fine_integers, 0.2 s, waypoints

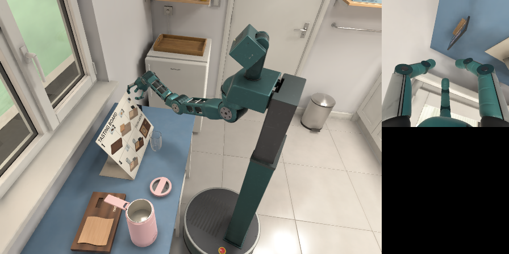R 788 -164 160, 59 16 -79, -27 96 0, 48, tips 0 -32 153, 28 16 152, -28 16 152. Base. Camera -127 847 1074, 32 -67 -67, -88 -47 4
78842,-16354,15972,-3406,24629,1129,4771,0,-3230,15256,2801,1617,15208,-2755,1591,15209,0,0,0

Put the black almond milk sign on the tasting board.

78748,-16177,12372,-3398,24542,1156,4811,0,-3334,15291,2779,1610,15203,-2762,1579,15205,0,0,1
